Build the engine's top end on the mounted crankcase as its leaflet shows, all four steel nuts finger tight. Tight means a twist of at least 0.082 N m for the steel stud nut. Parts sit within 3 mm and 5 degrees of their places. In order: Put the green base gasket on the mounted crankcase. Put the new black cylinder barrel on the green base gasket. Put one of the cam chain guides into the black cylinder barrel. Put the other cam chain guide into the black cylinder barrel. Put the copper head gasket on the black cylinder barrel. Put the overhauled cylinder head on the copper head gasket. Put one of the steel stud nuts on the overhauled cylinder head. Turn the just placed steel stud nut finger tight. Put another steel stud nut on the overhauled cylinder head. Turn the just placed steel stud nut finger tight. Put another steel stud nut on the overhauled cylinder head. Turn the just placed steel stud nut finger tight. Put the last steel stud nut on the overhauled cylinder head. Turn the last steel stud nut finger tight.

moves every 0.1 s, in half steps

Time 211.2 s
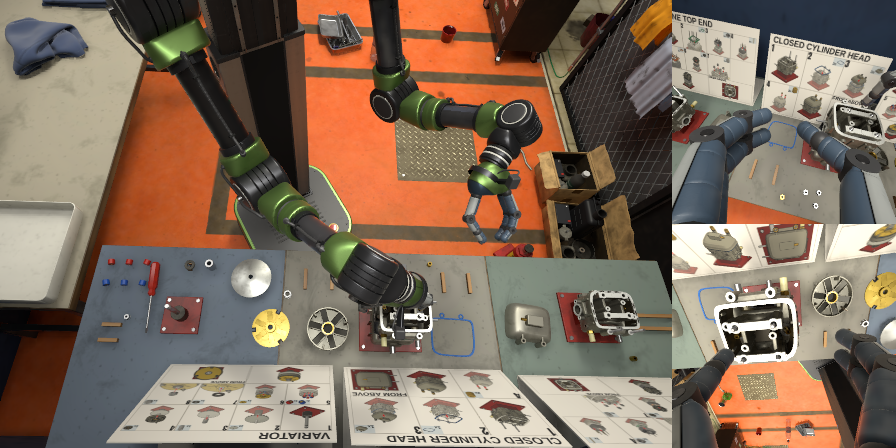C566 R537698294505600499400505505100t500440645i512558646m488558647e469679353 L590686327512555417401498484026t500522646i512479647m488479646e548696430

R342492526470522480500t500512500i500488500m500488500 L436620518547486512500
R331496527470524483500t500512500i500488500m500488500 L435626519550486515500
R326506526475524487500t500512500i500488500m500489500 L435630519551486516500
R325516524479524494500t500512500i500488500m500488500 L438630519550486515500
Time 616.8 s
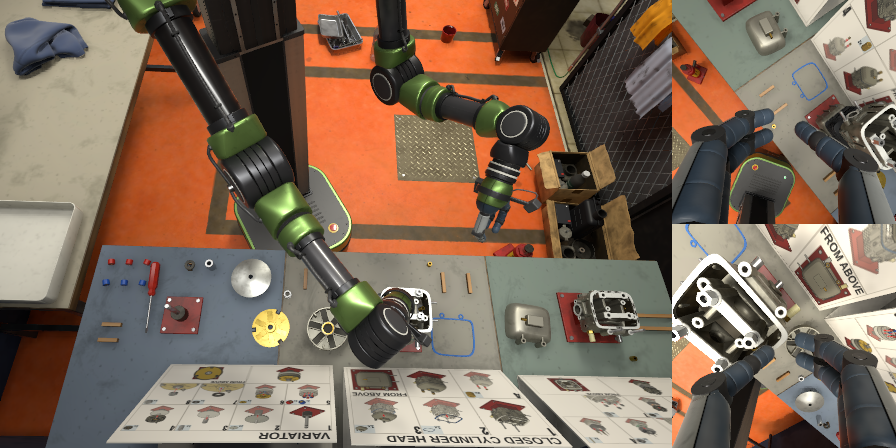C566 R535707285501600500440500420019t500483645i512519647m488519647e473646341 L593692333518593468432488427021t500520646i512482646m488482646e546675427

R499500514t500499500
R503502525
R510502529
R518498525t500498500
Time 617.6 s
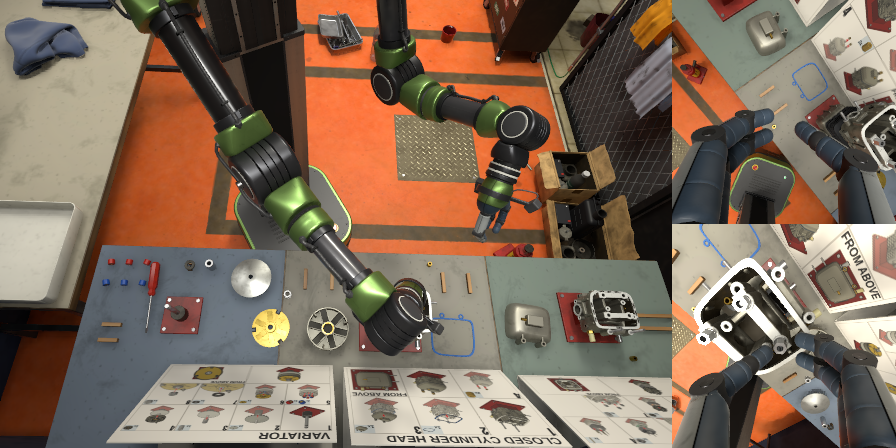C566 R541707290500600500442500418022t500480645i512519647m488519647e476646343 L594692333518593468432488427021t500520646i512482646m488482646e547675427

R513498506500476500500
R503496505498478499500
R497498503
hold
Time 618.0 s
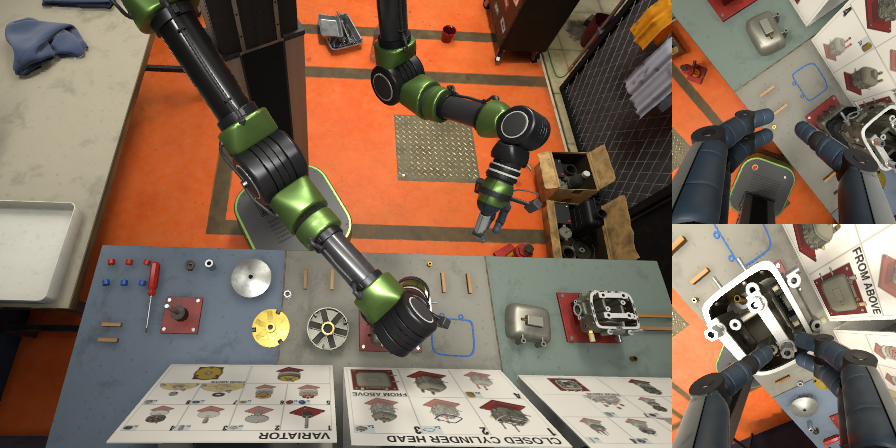C566 R543707290501600500454500411022t500480645i512519647m488519647e479643341 L594692333518593468432488427021t500520646i512482646m488482646e546675427

hold
hold
Rt500505500i500495500m500495500
R497498503500506500500
R499498502500542500500i500495500m500495500
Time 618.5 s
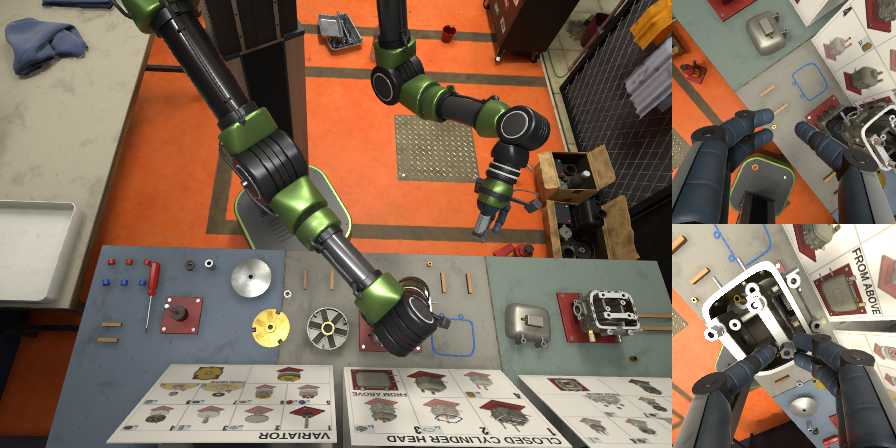C566 R543707290501600500453500412016t500483645i512516647m488516647e479642341 L594692333518593468432488427021t500520646i512482646m488482646e546675427

R500500500500584500500t500505500i500495500m500494500
R500500500500616500500t500505500i500495500m500494500
R499498502501628498500t500505500i500495500m500494500
R499496502501630498500t500502500i500495500m500497500
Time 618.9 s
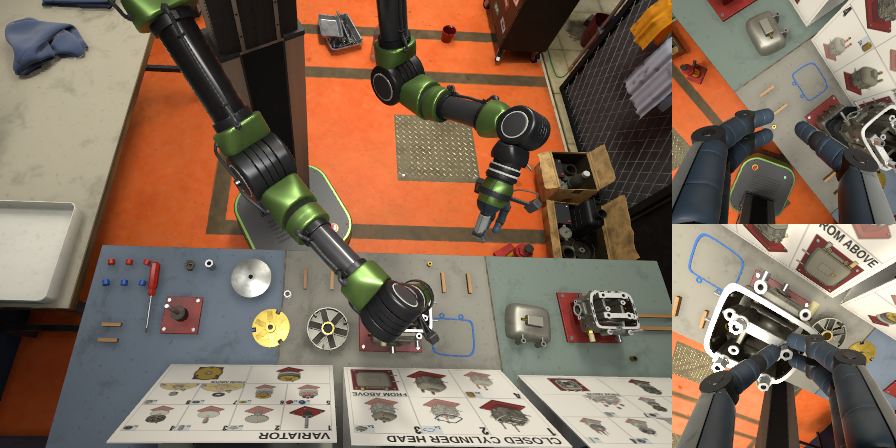C566 R544707290499600500412499452005t500488646i512511647m488510647e473653348 L594692333518593468432488427021t500520646i512482646m488482646e546675427

R498498499500630497500t500499500i500495500m500500499
R498498499498630499500i500494500
R498498499498624499500t500504499i500498499m500496499
R500498500498586499500t500508497i500497498m500493498
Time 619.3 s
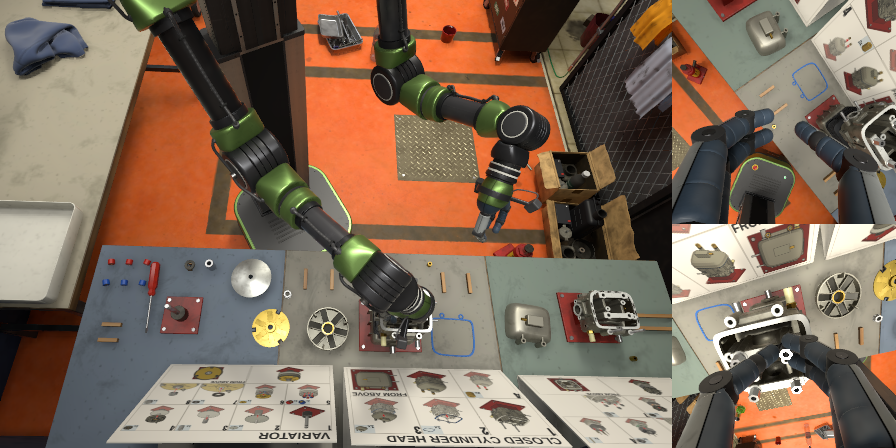C566 R543707289499600500404499528004t500487646i512506647m488510647e468662358 L594692333518593468432488427021t500520646i512482646m488482646e547675427

R502498501498546499500t500511496i500497497m500490497
Rt500509496i500496497m500490496
Ri500496498m500491497
hold
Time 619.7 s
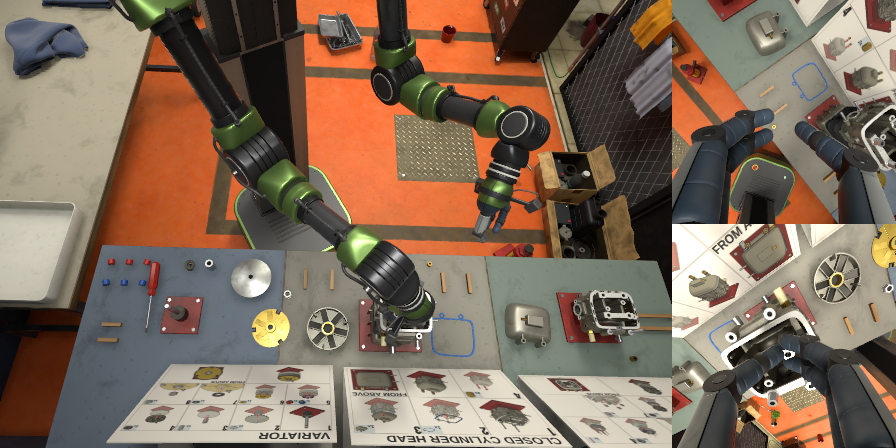C566 R544707289500600500411500547000t500492644i512504645m488505645e468663359 L594692333518593468432488427021t500520646i512482646m488482646e547675427

hold
Rt500504498i500499500m500498499
Rt500499500i500505501m500503500
Rt500493501i500511502m500509501
Rt500491501i500512502m500511501
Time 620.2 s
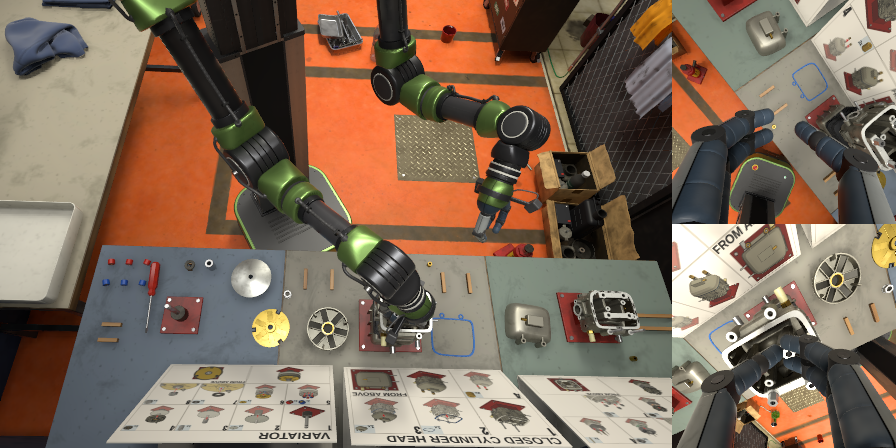C566 R544707289500600500411500546000t500490644i512506645m488507645e469663359 L594692333518593468432488427021t500520646i512482646m488482646e546675427

Rt500492501i500513502m500512501
Ri500513502m500511501
R495498503t500499500i500509501m500508501
Ri500501500m500501500
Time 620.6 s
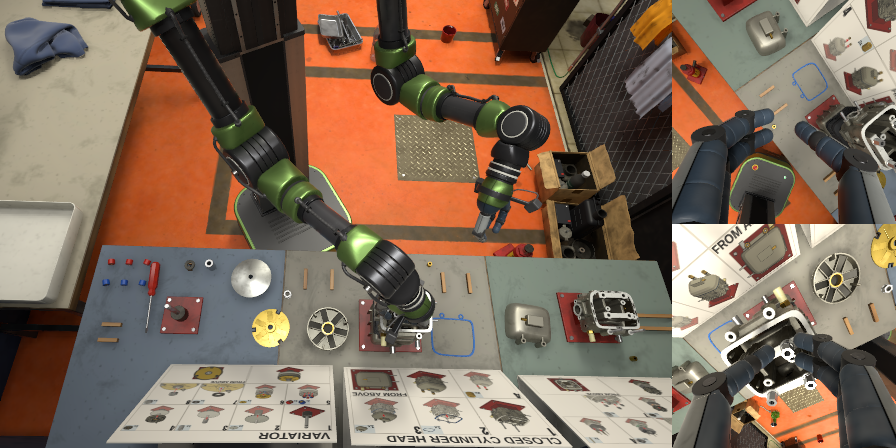C566 R544707289500600500411500546020t500482645i512519647m488519646e468663360 L594692333518593468432488427021t500520646i512482646m488482646e546675427

R497498500500476500500i500498500m500498500
R497500503500434500500i500497500
R497500503500398500500i500498500
R498498506500378500500m500499500
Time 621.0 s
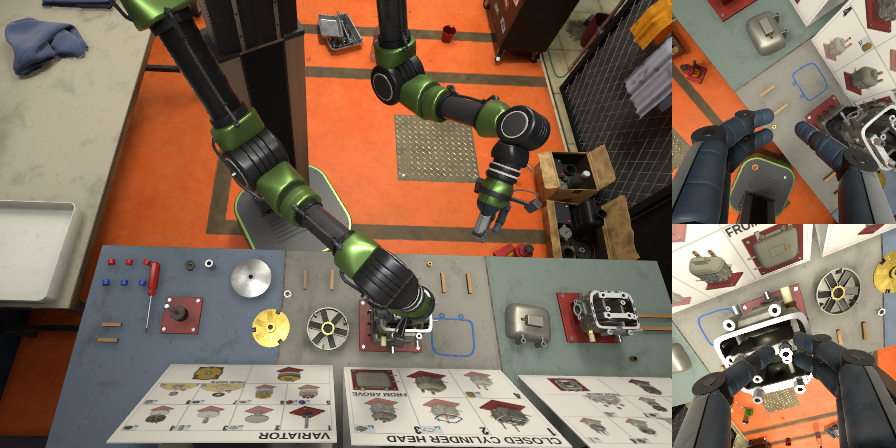C566 R543707290499600500401499517018t500482645i512517647m488517646e469661357 L594692333518593468432488427021t500520646i512482646m488482646e547675427

R499496504500370497500
R499496504501368498500
R498496506501368498500
R498496506501370498500
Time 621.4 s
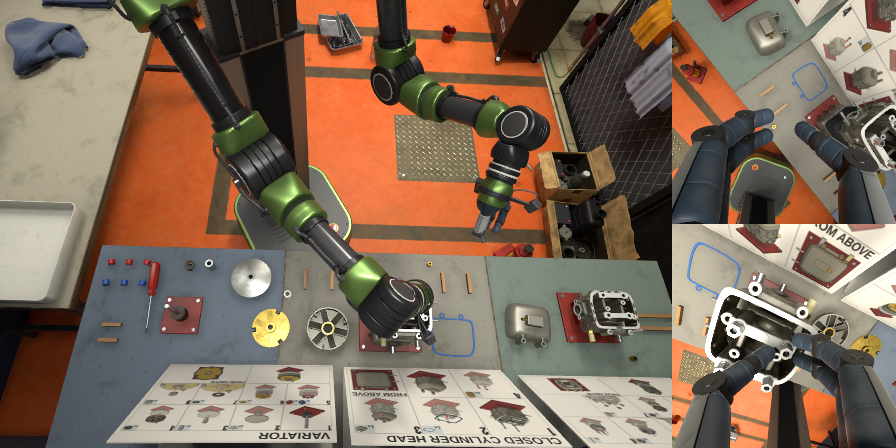C566 R543707290500600499418499443017t500482645i512517647m488517646e473652347 L594692333518593468432488427021t500520646i512482646m488482646e547675427

R496496505503394497500
R496494505503434500500
R496496505
hold
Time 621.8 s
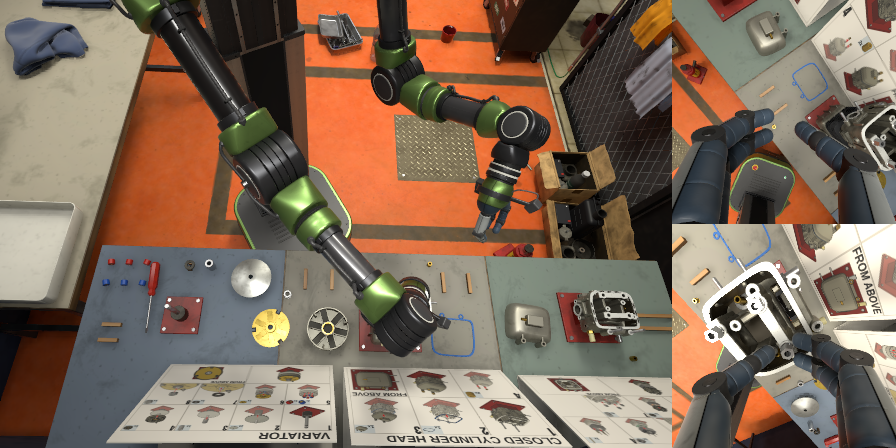C566 R543707290501600500454500411017t500482645i512517647m488517646e479642341 L594692333518593468432488427021t500520646i512482646m488482646e546675427

hold
hold
Rt500504500i500496500m500496500
Ri500495500
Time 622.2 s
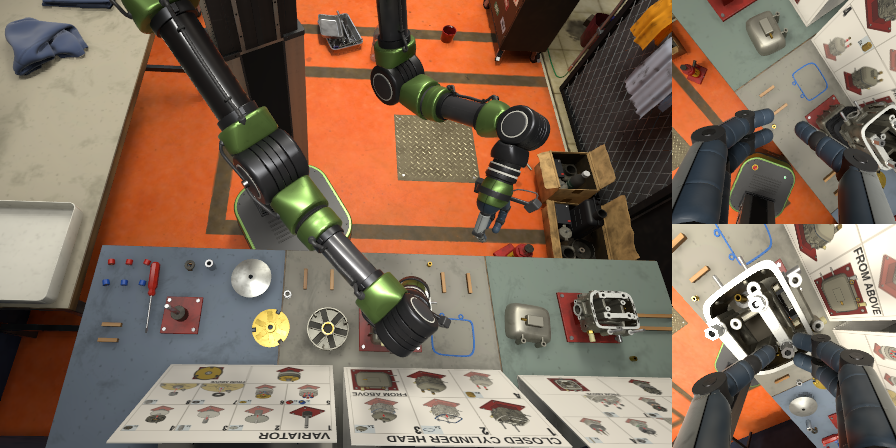C566 R543707291500600500454500411016t500483645i512516647m488516646e479642341 L594692333518593468432488427021t500520646i512482646m488482646e546675427

Rt500504500i500495500m500495500
Rt500505500i500495500m500495500
Ri500495500m500495500
R497498503501504498500t500505500i500494500m500495500
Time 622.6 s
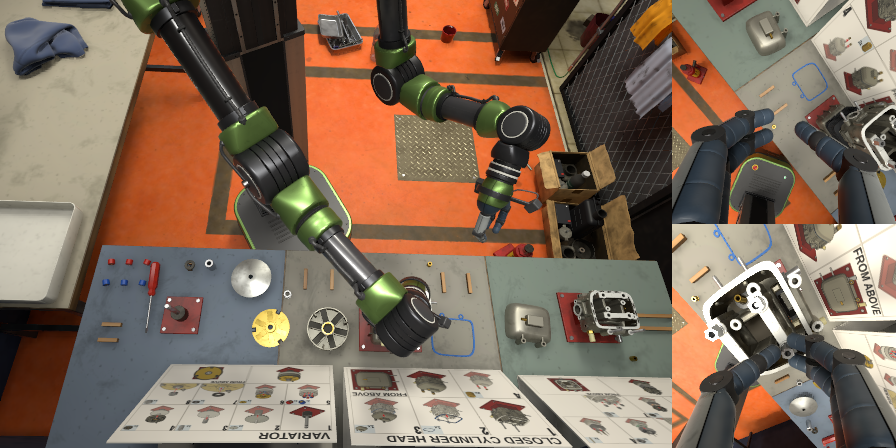C566 R543707290500600500454500411005t500489645i512511647m488511647e479642341 L594692333518593468432488427021t500520646i512482646m488482646e546675427

R497498503501524498500t500505500i500494499m500498500
R497498503500546500500t500501499i500498499m500498499
R499498502500562500500t500504498i500497498m500495498
R499498502500564500500t500507496i500494497m500493497
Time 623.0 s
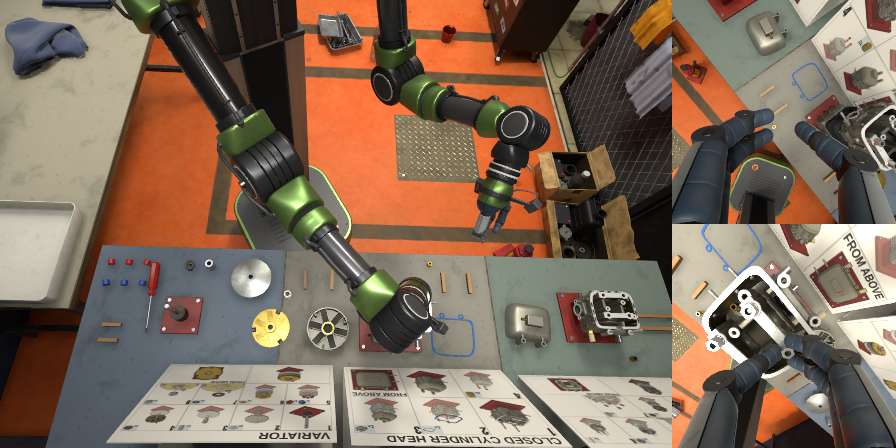C566 R544707290500600500436500423002t500490645i512509647m488510647e476647344 L594692333518593468432488427021t500520646i512482646m488482646e546675427

R497498503500546500500t500508496m500493497
R497498503498524499500i500493497m500493497
hold
hold
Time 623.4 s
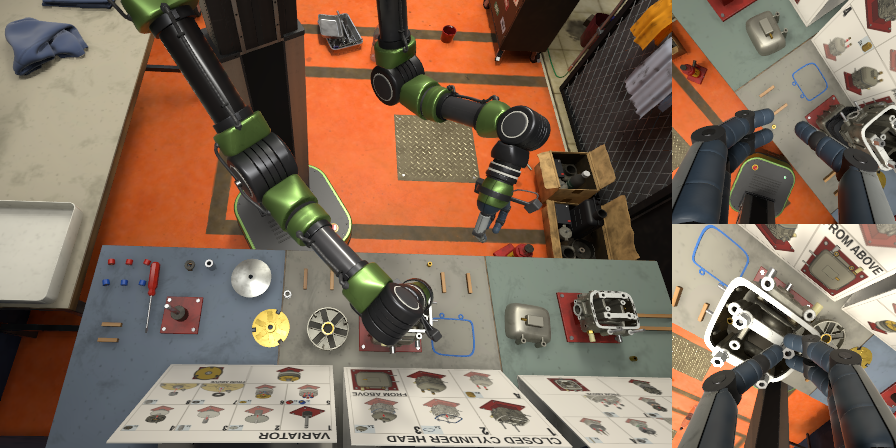C566 R544707290500600500422500438000t500491644i512508646m488508646e474651346 L594692333518593468432488427021t500520646i512482646m488482646e546675427

hold
R497498500500530500500
R497498500500562500500
R498496499500584500500t500506498i500495498m500495498
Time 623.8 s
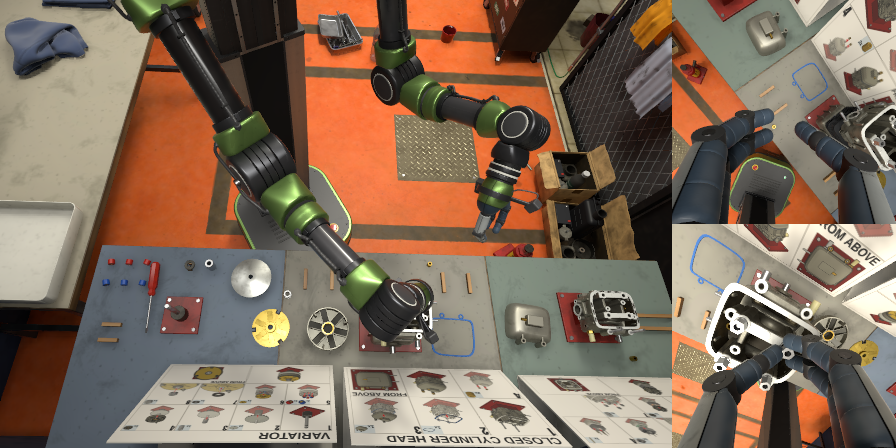C566 R544707290500600500417500445000t500491645i512508646m488508646e473653348 L594692333518593468432488427021t500520646i512482646m488482646e546675427

R498496499500592500500t500505498
R498498499500592500500t500507497
R498498499498588499500t500508497i500495498
R497496500498562499500i500494498m500495498
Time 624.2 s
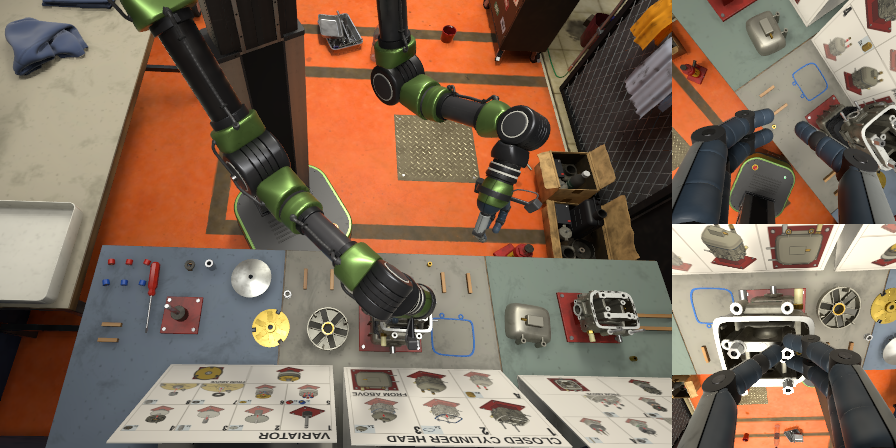C566 R544707290499600500400499502000t500491645i512508646m488508646e469660355 L594692333518593468432488427021t500520646i512482646m488482646e546675427

hold
hold
hold
Rt500506498i500497499m500497499
hold
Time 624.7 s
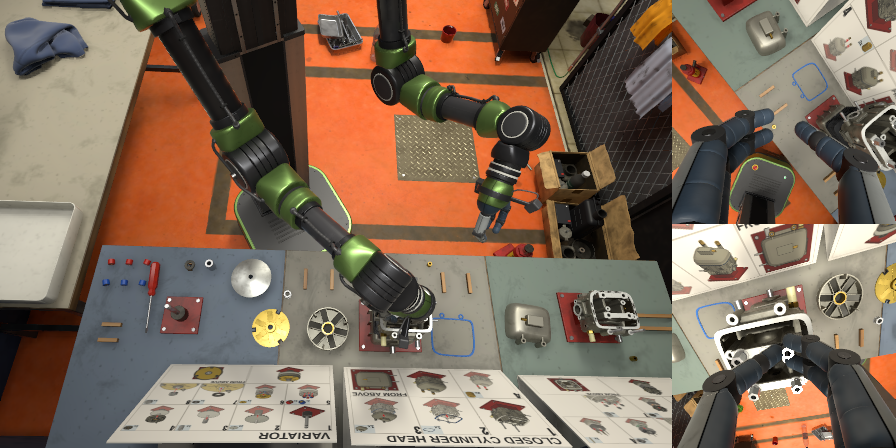C566 R544707290500600500401500516000t500491645i512508647m488508646e468661357 L594692333518593468432488427021t500520646i512482646m488482646e547675427

R497498500500524500500
R496498499500568500500i500496498
R496498499500582500500
R497498500498558499500t500507497m500496498
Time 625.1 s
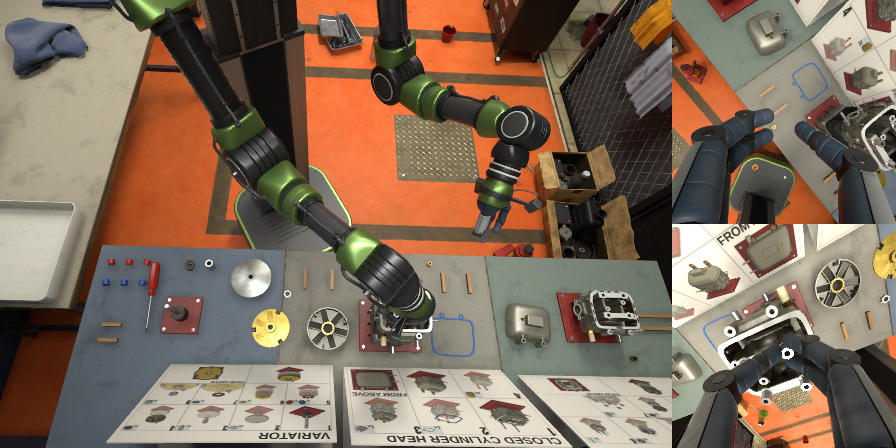C566 R544707289500600500410499543000t500490645i512508647m488508646e468663359 L594692333518593468432488427021t500520646i512482646m488482646e546675427

Rt500508496i500495498m500495498
R497498500498508499500t500507497i500496498m500496498
Rt500506497
hold
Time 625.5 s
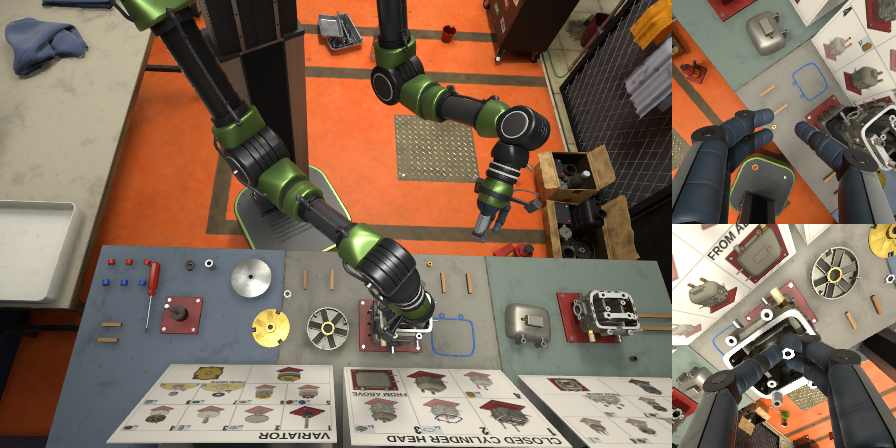C566 R544707289500600500416500554000t500491645i512508646m488508646e468663360 L594692333518593468432488427021t500520646i512482646m488482646e547675427

Rt500504498i500497499m500497499
Rt500501500i500499500m500499500
Rt500499500i500501500m500501500
Rt500498500i500502500m500502500
Rt500497500i500503500m500503500
Rt500496500i500505500m500504500
R497498503t500493500i500510500m500508500
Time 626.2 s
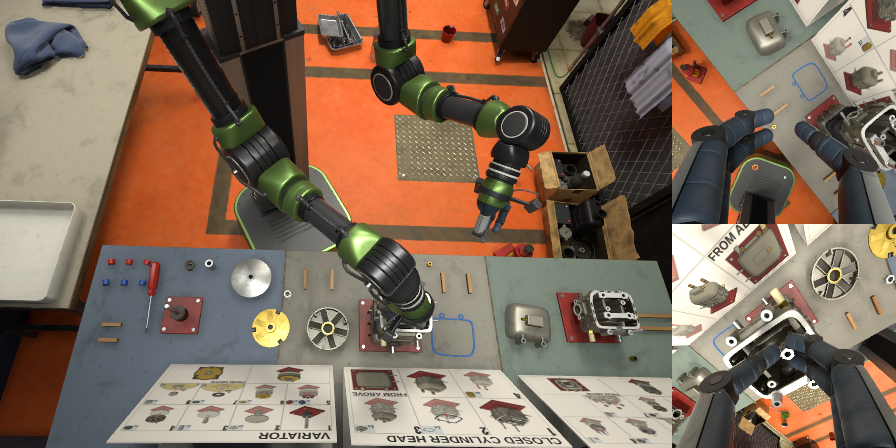C566 R544707289500600500416500554007t500487645i512511647m488512647e468663360 L594692333518593468432488427021t500520646i512482646m488482646e547675427

Ri500508500m500508500
Ri500505500m500505500
Ri500501500m500501500
hold
hold
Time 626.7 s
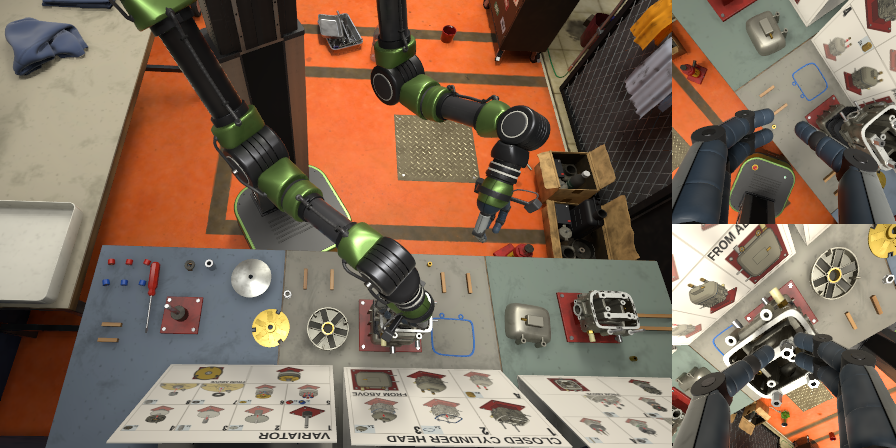C566 R544707289500600500416500554019t500481645i512518647m488518646e468663360 L594692333518593468432488427021t500520646i512482646m488482646e547675427

R499498502500492500500
R497498503500454500500
R497498503500410500500
R498498506500378500500
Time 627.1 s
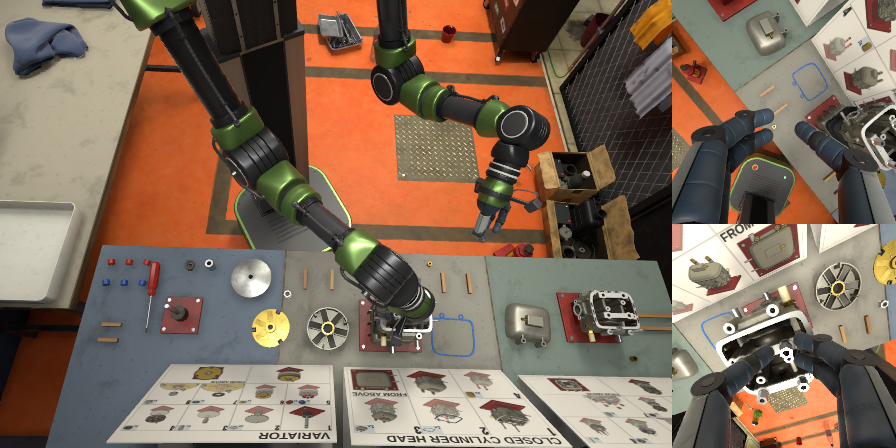C566 R544707290499600500403499524019t500481645i512518647m488518646e468662359 L594692333518593468432488427021t500520646i512482646m488482646e547675427

R499498504500366500500
R499496504501362498500
R497496503501360498500
R498496506503360497500
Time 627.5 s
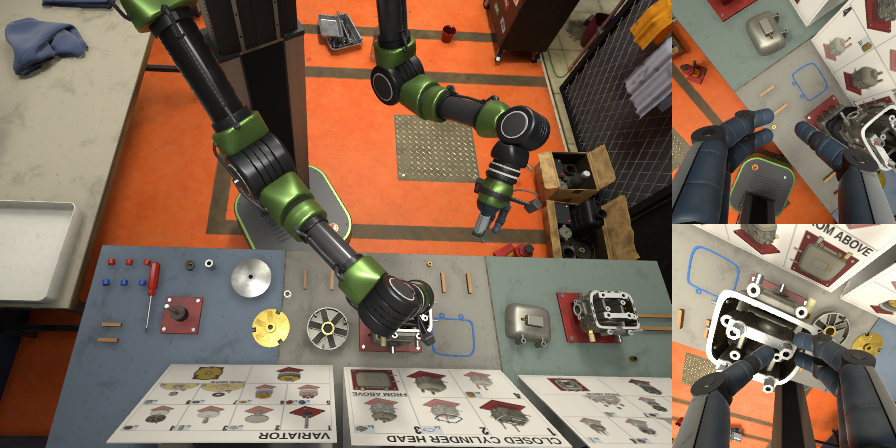C566 R544707290499600499417499445019t500481645i512518647m488518646e472654349 L594692333518593468432488427021t500520646i512482646m488482646e547675427

R496496507503364497500
R495496506503384500500
R495496506503408500500
R493496505500424500500
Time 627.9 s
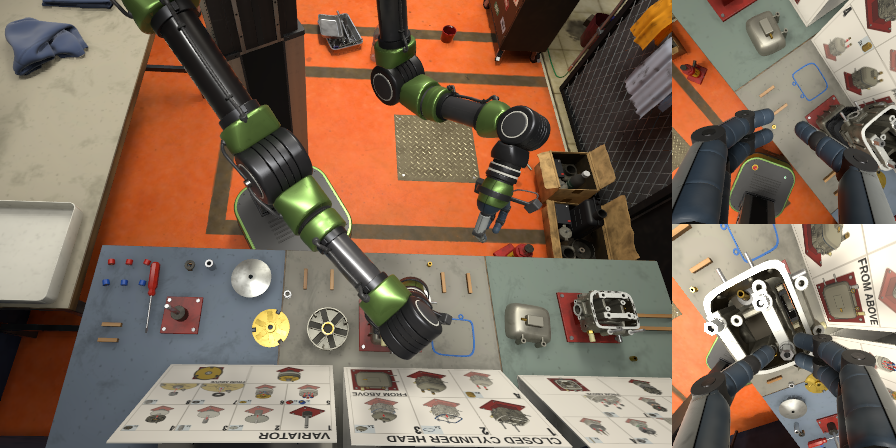C566 R543708290501600500464500407019t500481645i512518647m488518646e481639340 L594692333518593468432488427021t500520646i512482646m488482646e546675427

R493496505500432500500
R493496505500452500500
R495494506
hold
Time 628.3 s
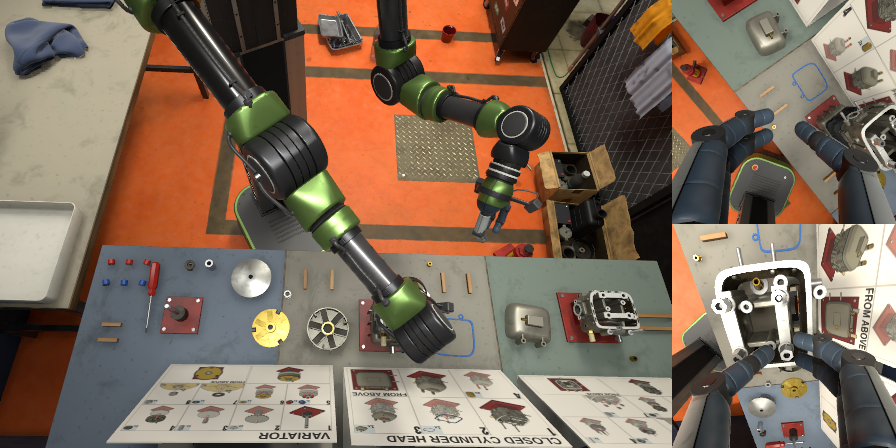C566 R543708290501600500495500400019t500481645i512518647m488518646e487625335 L594692333518593468432488427021t500520646i512482646m488482646e546675427

hold
hold
R493496505500500500500
Rt500503500i500497500m500497500
Rt500504500i500495500m500495500
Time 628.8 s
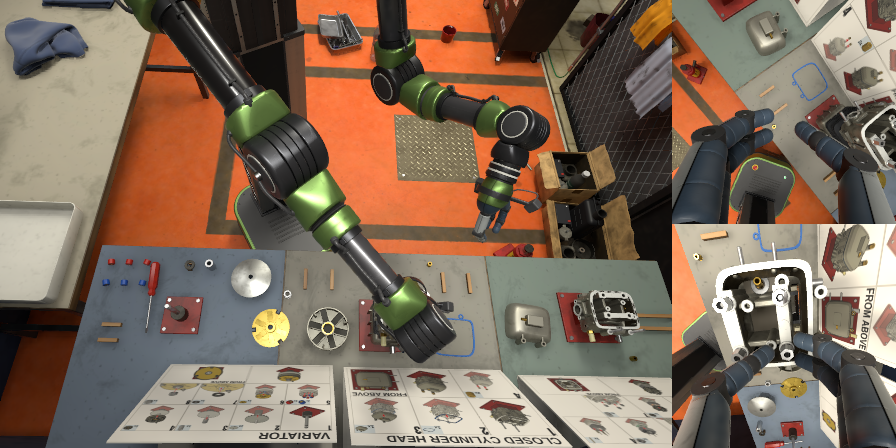C566 R543707290501600500495500400018t500482645i512518647m488517646e487624335 L594692333518593468432488427021t500520646i512482646m488482646e546675427

Rt500504500i500495500
Rt500504500i500495500m500495500
R496496505500502500500t500504500i500495500m500495500
R496496505500518500500t500504500i500495500m500495500
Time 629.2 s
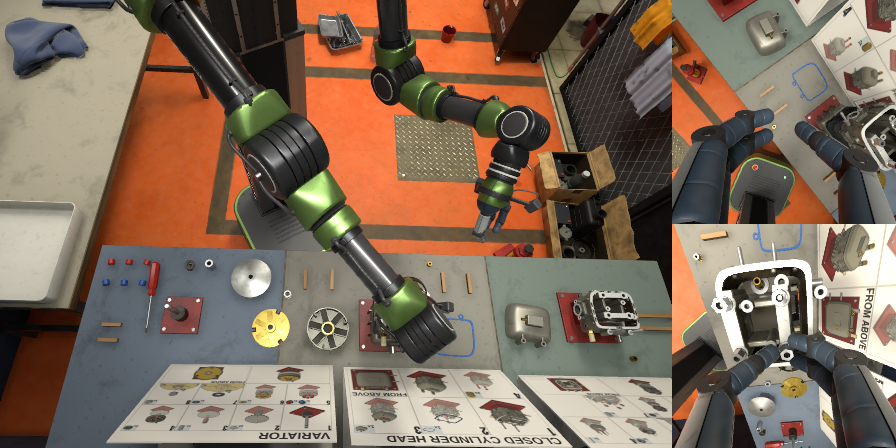C566 R543707290501600500495500400007t500487645i512512647m488512647e487623334 L594692333518593468432488427021t500520646i512482646m488482646e546675427

R496496505500534500500t500504500i500495500m500495500
R495498506500548500500t500499500i500495500m500500499
R495498506500554500500t500501499i500499499m500498499
R496498505500558500500t500504498i500498498m500496498
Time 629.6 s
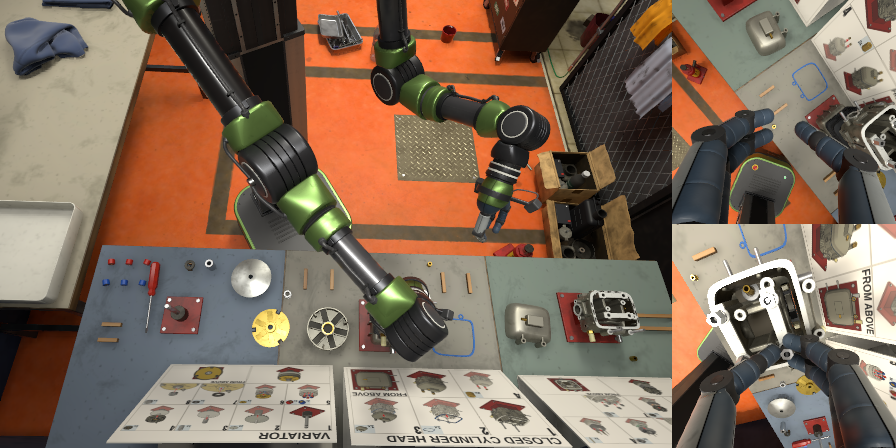C566 R543707290500600500471500404004t500488645i512507647m488511647e482636339 L594692333518593468432488427021t500520646i512482646m488482646e546675427

R497498503500580500500t500508497i500495498m500492498
R499498502498608499500t500509497i500494498m500492497
R499498502498628499500
R498498499500636497500
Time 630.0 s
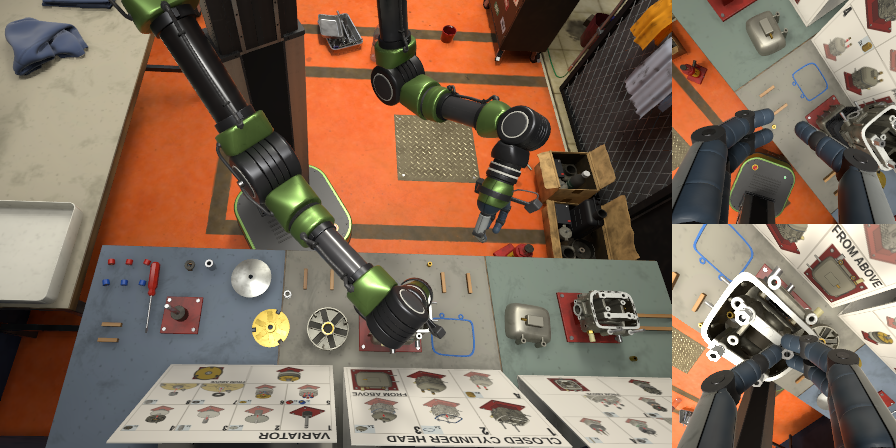C566 R544707290499600499423499436000t500490645i512506646m488509646e475650346 L594692333518593468432488427021t500520646i512482646m488482646e546675427

R498498499501638498500
R498498499501640498500
R498498499498640499500
R496498499498634499500
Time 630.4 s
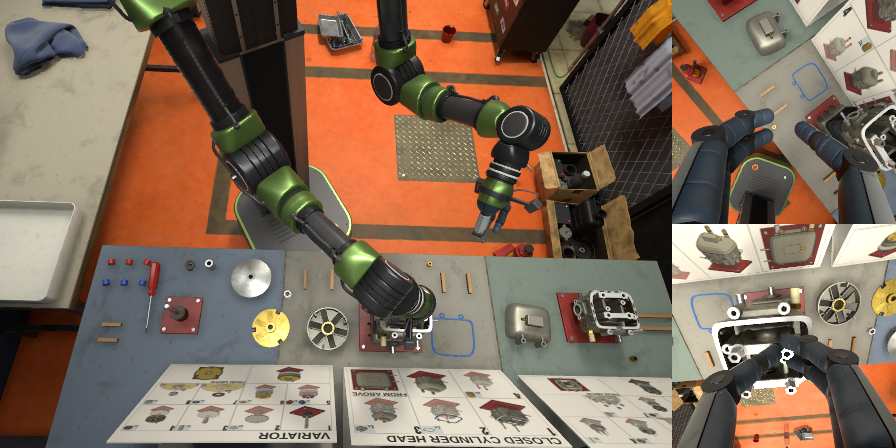C566 R544707289499600501401499514000t500490645i512505646m488508646e469661356 L594692333518593468432488427021t500520646i512482646m488482646e547675427

R497498500497596497500
R497498500497552497500
hold
R499498502
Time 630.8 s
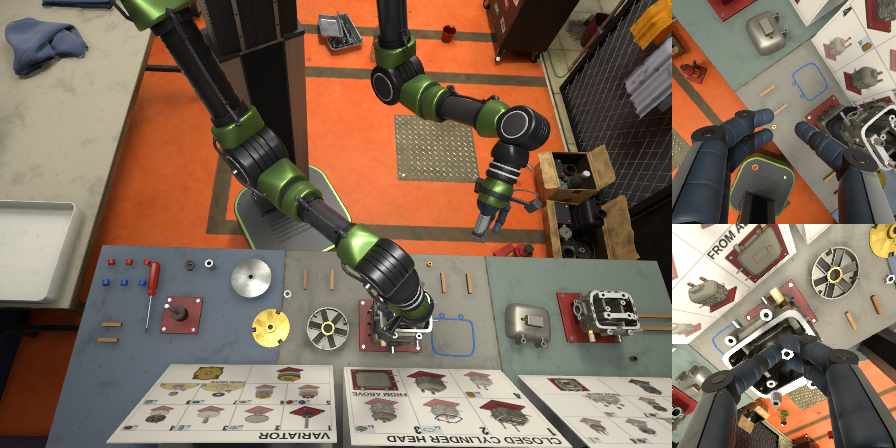C566 R544707289501600500416501554000t500490645i512505646m488508646e468663360 L594692333518593468432488427021t500520646i512482646m488482646e546675427

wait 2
Rt500504498i500498499m500497499
Rt500501500i500499500m500499500
Rt500498500i500501500m500501500
Rt500497500i500503500m500502500
Rt500496500i500504500m500504500
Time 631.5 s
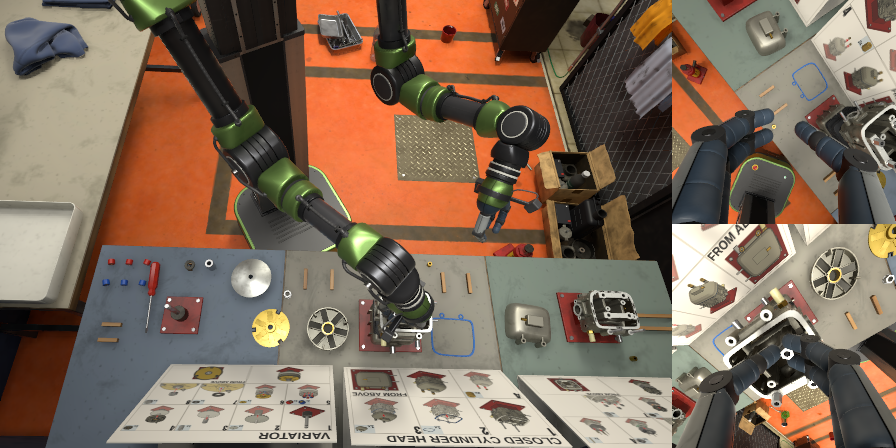C566 R544707289500600500416500554004t500488645i512507646m488510647e468663360 L594692333518593468432488427021t500520646i512482646m488482646e546675427

Rt500493500i500510500m500507500
Ri500512500m500508500
Ri500512500m500505500
Ri500505500
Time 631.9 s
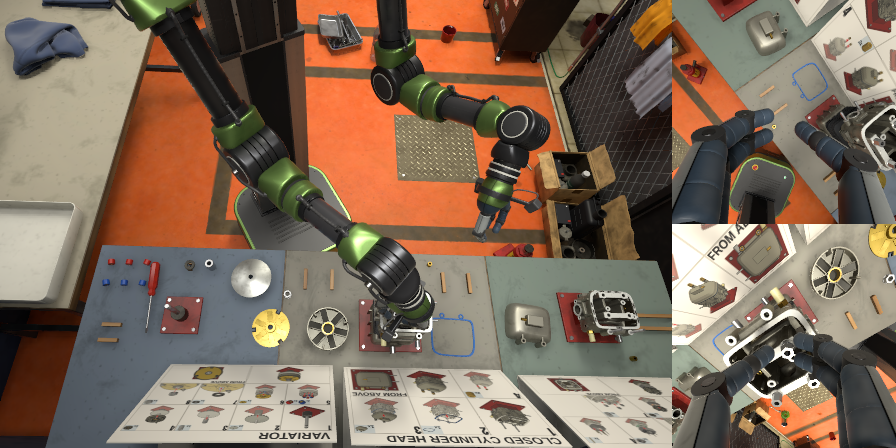C566 R544707289500600500416500554020t500481645i512519646m488518647e468663360 L594692333518593468432488427021t500520646i512482646m488482646e547675427

Ri500500501
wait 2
R496498502500480500500i500499500
R497498503500436500500
R496498505500396500500
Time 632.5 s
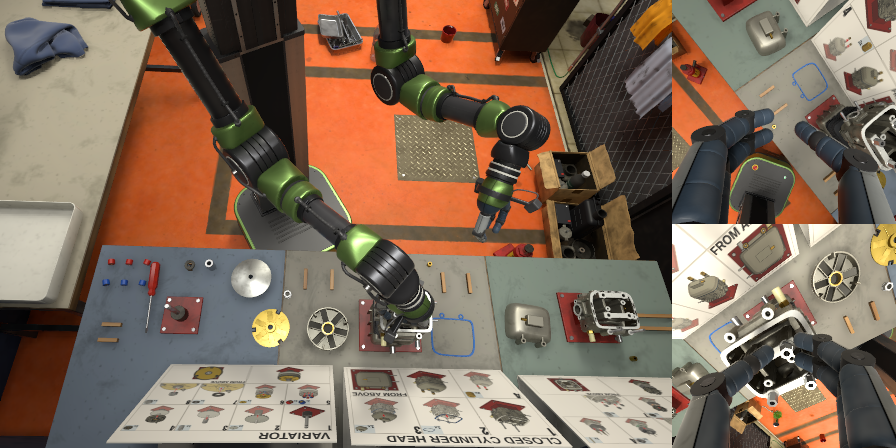C566 R544707289500600500409500542020t500481645i512518647m488518647e468663359 L594692333518593468432488427021t500520646i512482646m488482646e547675427

R499498504500370500500
R499498504500362500500
R499496504501360498500
R498496506501360498500
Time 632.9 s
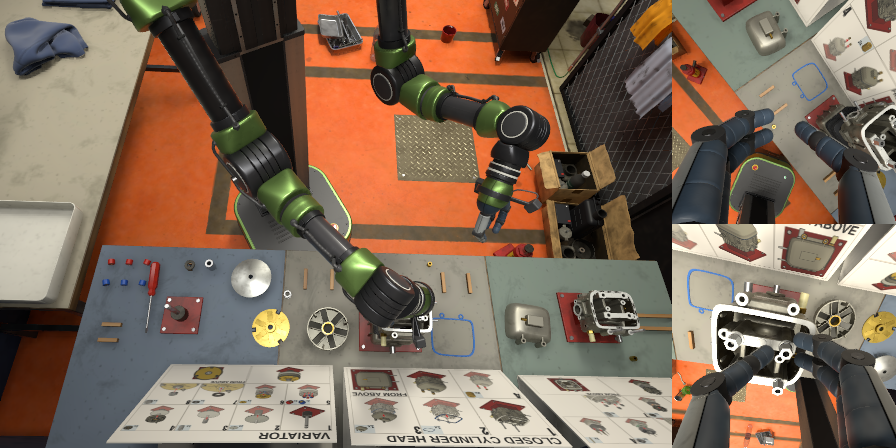C566 R543708290499600499406499465020t500481645i512518647m488518647e471656351 L594692333518593468432488427021t500520646i512482646m488482646e547675427

R496496507503360497500
R495496506503372497500
R495496506503398500500
R496496505502420501500
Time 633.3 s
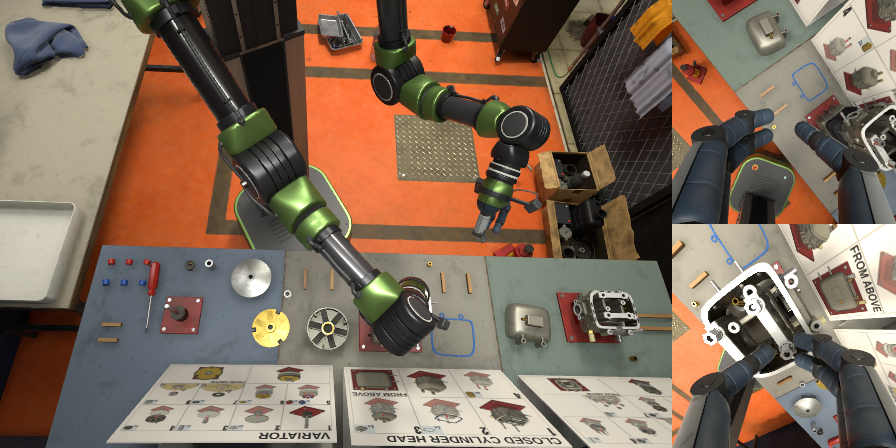C566 R543708290501600499456500410020t500481645i512518647m488518647e479642341 L594692333518593468432488427021t500520646i512482646m488482646e546675427

R496496505502434501500
R496496505500440500500
R495496506500456500500
R492494506
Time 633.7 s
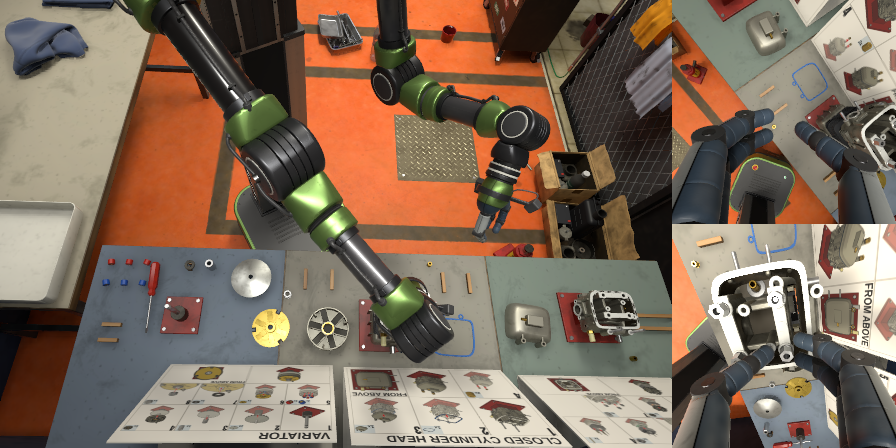C566 R544708290501600500491500400020t500481645i512518647m488518647e487626335 L594692333518593468432488427021t500520646i512482646m488482646e546675427

hold
hold
hold
hold
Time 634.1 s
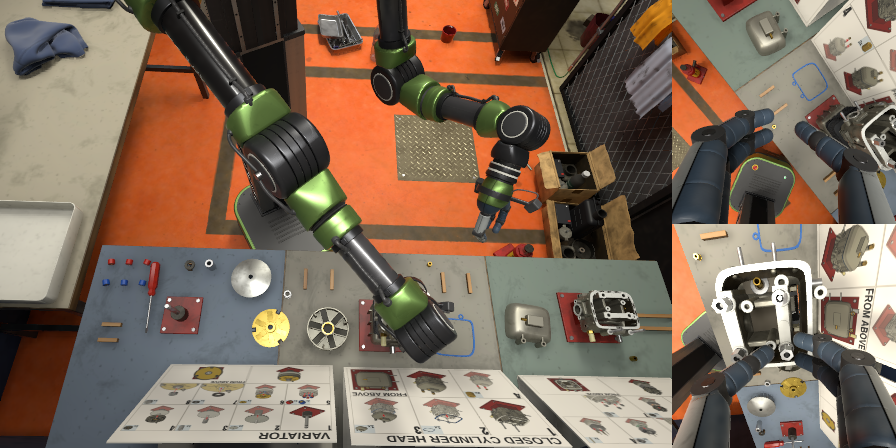C566 R543707290500600500495500400020t500481645i512518647m488518647e487623334 L594692333518593468432488427021t500520646i512482646m488482646e546675427

hold
Rt500503500i500496500m500497500
Rt500504500i500494500m500495500
Rt500504500m500495500
Rt500504500i500494500m500495500
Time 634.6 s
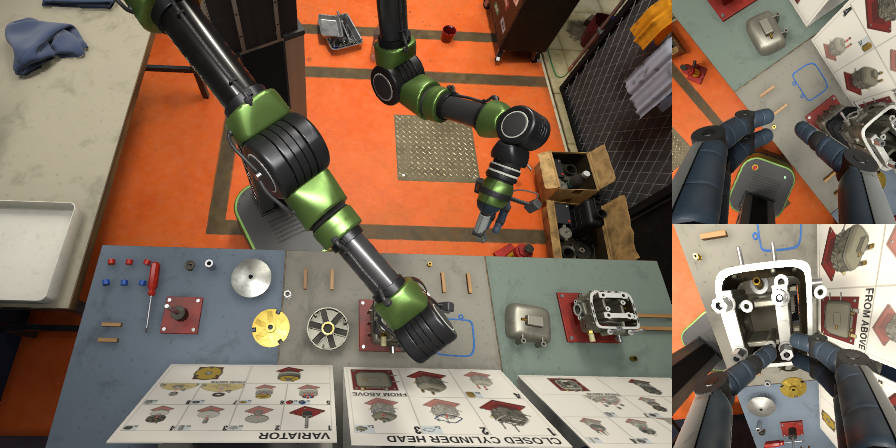C566 R543707290500600500495500400012t500484645i512514647m488514647e487623334 L594692333518593468432488427021t500520646i512482646m488482646e546675427

Rt500504500i500494500m500495500
Rt500504500i500494500m500495500
Rt500504501i500494500m500495500
Rt500501500i500498499m500499499
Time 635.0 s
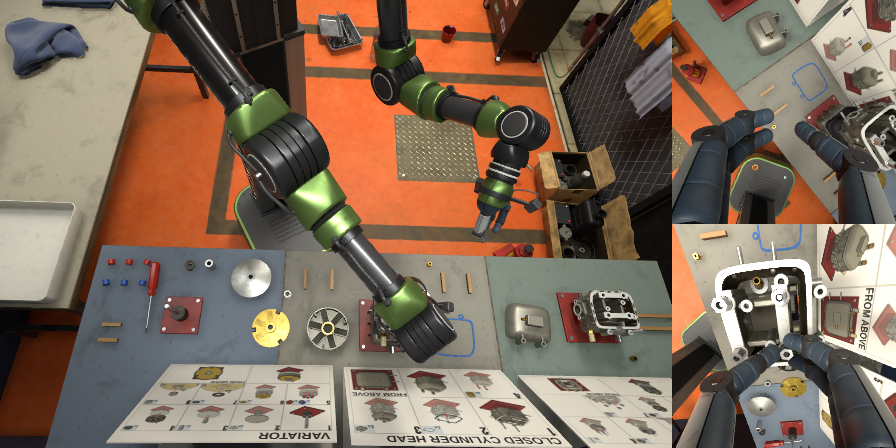C566 R543707290500600500495500400003t500488646i512507647m488510647e487623334 L594692333518593468432488427021t500520646i512482646m488482646e546675427

Rt500504498i500496498m500495498
Rt500507497i500494498m500493498
hold
Ri500496499
